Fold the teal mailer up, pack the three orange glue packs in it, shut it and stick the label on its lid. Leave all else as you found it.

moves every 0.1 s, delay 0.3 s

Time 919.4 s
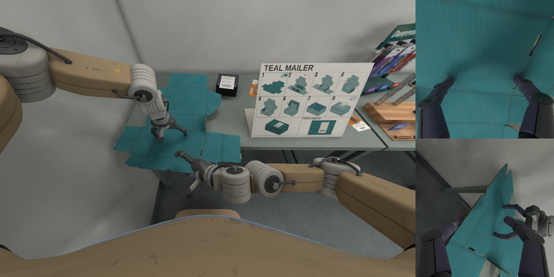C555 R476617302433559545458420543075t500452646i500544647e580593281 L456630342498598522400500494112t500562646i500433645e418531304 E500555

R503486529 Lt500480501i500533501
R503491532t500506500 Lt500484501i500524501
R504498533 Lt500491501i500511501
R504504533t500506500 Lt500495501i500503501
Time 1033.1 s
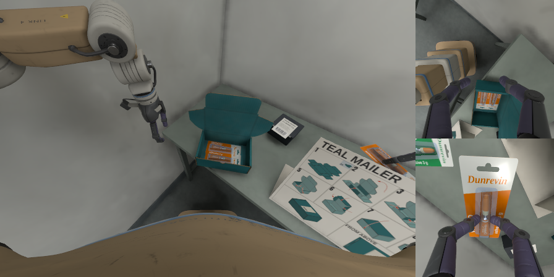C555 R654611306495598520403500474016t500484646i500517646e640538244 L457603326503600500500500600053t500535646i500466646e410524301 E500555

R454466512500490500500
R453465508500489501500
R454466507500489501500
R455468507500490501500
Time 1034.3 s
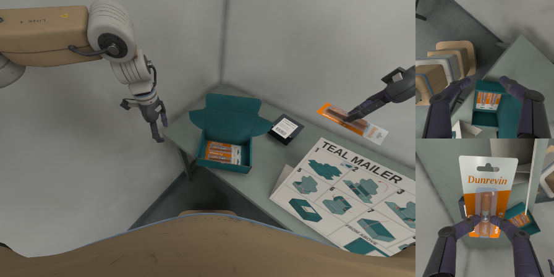C555 R600575322486598516424500435016t500484646i500517646e627507261 L458603326503600500500500600053t500535646i500466646e410524300 E500555

R447502482500489501500e486492513
R446504482500489501500e483491515
R445506483500489501500e480492519
R445510485500489501500
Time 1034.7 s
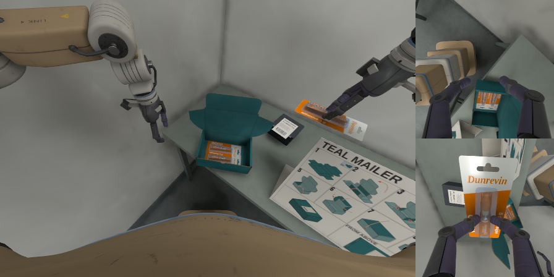C555 R578572317484598513435500424016t500484646i500517646e621502266 L458603326503600500500500600053t500535646i500466646e410524300 E500555

R448519491500490501500
R453528498500490501500
R459535506500490502500
R465539510501490502500
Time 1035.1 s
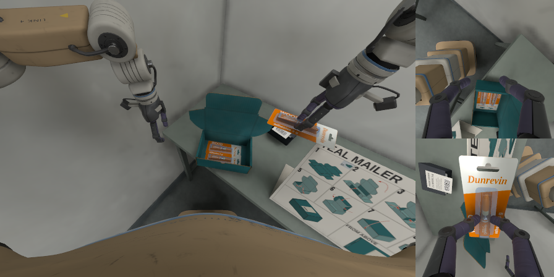C555 R557576311483598511448500415016t500484646i500517646e612499275 L458603326503600500500500600053t500535646i500466646e411524300 E500555

R468541512501490501500
R468543513501490501500
R468543514501490501500
R467545514501489501500
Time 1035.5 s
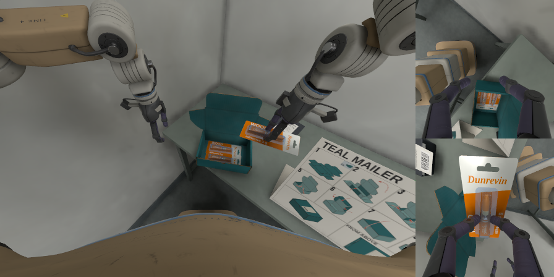C555 R541591314482598508460500408016t500484646i500517646e599506289 L458603326503600500500500600053t500535646i500466646e411524300 E500555

R468544514501489501500
R471541514501491501500
R482525509502495501500e478517509
R493510503e490506503
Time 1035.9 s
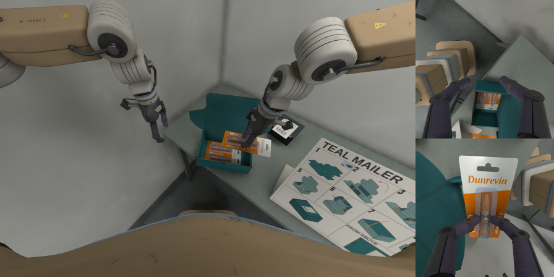C555 R527609319480598504475499403016t500484646i500517646e585518299 L458603326503600500500500600053t500535646i500466646e411524300 E500555

Re498502501
hold
R501499500500500500500
hold
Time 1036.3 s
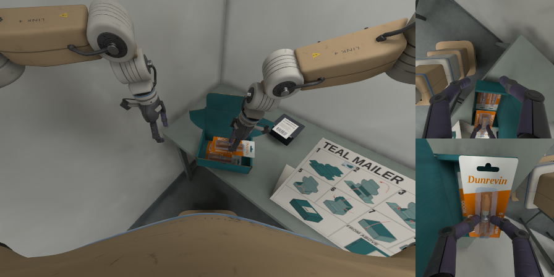C555 R521618322480598504481500402016t500484646i500517646e580522301 L458603325503600500500500600053t500535646i500466646e411524300 E500555

hold
hold
hold
R501499498
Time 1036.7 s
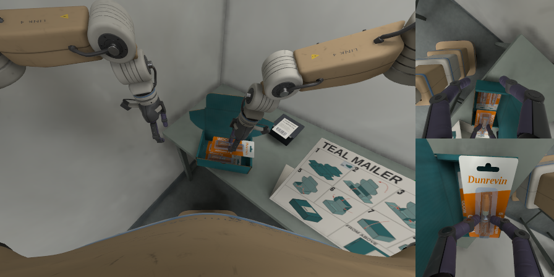C555 R521619322480598504481500402016t500484646i500517646e579522302 L458603325503600500500500600053t500535646i500466646e411524300 E500555

R502499498
hold
hold
hold
R490510504
